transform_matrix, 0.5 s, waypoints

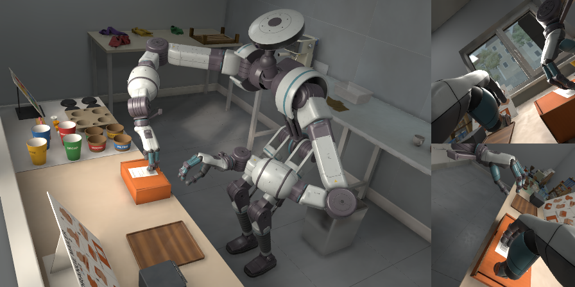R 692 -50 844, -1 -13 -99, 6 99 -13, 53, tips 21 21 153, 30 95 155, 6 95 154. L 634 187 891, 79 1 -61, -61 0 -79, 31, tips 21 -32 153, 29 -84 155, 6 -84 155. Base. Camera 1297 1310 1784, -50 -72 -48, -85 52 11
right matrix: -0.998 0.064 -0.010 0.692 0.065 0.989 -0.131 -0.050 0.001 -0.131 -0.991 0.844; gripper: 0.053; thumb: 0.021 0.021 0.153; index: 0.030 0.095 0.155; middle: 0.006 0.095 0.154
left matrix: 0.006 -0.614 0.789 0.634 -1.000 0.000 0.008 0.187 -0.005 -0.789 -0.614 0.891; gripper: 0.031; thumb: 0.021 -0.032 0.153; index: 0.029 -0.084 0.155; middle: 0.006 -0.084 0.155
base: 0.000 0.000 0.000

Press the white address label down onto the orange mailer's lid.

right matrix: -0.998 0.063 -0.011 0.697 0.064 0.988 -0.139 -0.075 0.002 -0.140 -0.990 0.885; gripper: 0.061; thumb: 0.021 0.018 0.153; index: 0.030 0.099 0.155; middle: 0.006 0.099 0.154
left matrix: 0.006 -0.614 0.789 0.635 -1.000 0.000 0.008 0.188 -0.005 -0.789 -0.614 0.891; gripper: 0.040; thumb: 0.022 -0.028 0.153; index: 0.029 -0.088 0.155; middle: 0.006 -0.088 0.155
